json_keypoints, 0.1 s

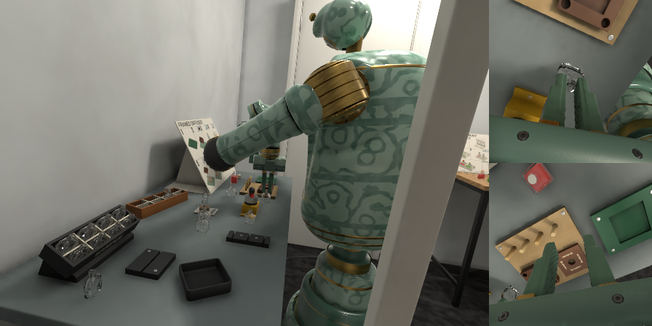R 441 -238 115, -1 0 -100, -1 -100 0, 30. L 306 -68 53, 0 0 -100, -90 -43 0, 11. Base. Camera -20 809 343, 42 -88 -21, -89 -45 8
{"right": {"points": [442.0, -237.7, 235.0, 441.5, -212.8, 114.9, 441.2, -262.9, 115.0]}, "left": {"points": [306.1, -68.7, 173.2, 291.9, -75.1, 53.2, 319.7, -61.8, 53.2]}, "base": [0.0, 0.0, 0.000]}

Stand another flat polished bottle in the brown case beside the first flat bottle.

{"right": {"points": [442.1, -237.6, 235.1, 441.6, -212.7, 115.1, 441.2, -262.8, 115.1]}, "left": {"points": [310.1, -66.9, 199.8, 300.8, -71.1, 79.8, 318.7, -62.2, 79.8]}, "base": [0.1, 0.0, 0.000]}
